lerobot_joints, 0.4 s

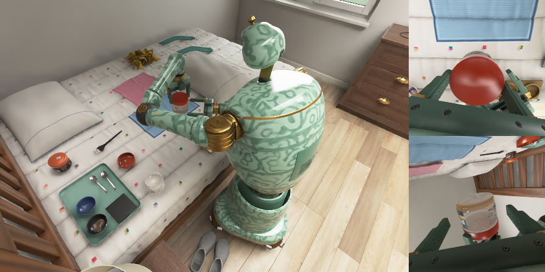R joints 61 26 -84 118 -28 -50 95, 516 80 179, 71 71 -1, -71 71 0, 110. L joints 99 28 -67 99 137 -140 -65, 559 121 235, 0 0 -100, -12 -99 0, 93. Torso joints 125. Base. Camera -158 587 923, 48 -44 -76, -65 -76 2
{"right_j1.pos": 60.7, "right_j2.pos": 26.4, "right_j3.pos": -84.3, "right_j4.pos": 118.4, "right_j5.pos": -28.1, "right_j6.pos": -49.8, "right_j7.pos": 95.0, "right_grip.pos": 100, "left_j1.pos": 99.5, "left_j2.pos": 28.0, "left_j3.pos": -67.3, "left_j4.pos": 99.4, "left_j5.pos": 136.5, "left_j6.pos": -139.7, "left_j7.pos": -65.0, "left_grip.pos": 85, "t1.pos": 124.9, "forward.pos": 0.0, "left.pos": 0.0, "turn_left.pos": 0.0}

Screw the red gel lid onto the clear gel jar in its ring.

{"right_j1.pos": 58.7, "right_j2.pos": 30.4, "right_j3.pos": -84.9, "right_j4.pos": 123.2, "right_j5.pos": -30.6, "right_j6.pos": -50.8, "right_j7.pos": 96.1, "right_grip.pos": 100, "left_j1.pos": 99.7, "left_j2.pos": 28.0, "left_j3.pos": -67.4, "left_j4.pos": 99.4, "left_j5.pos": 136.7, "left_j6.pos": -139.7, "left_j7.pos": -64.9, "left_grip.pos": 64, "t1.pos": 124.7, "forward.pos": 0.0, "left.pos": 0.0, "turn_left.pos": 0.0}
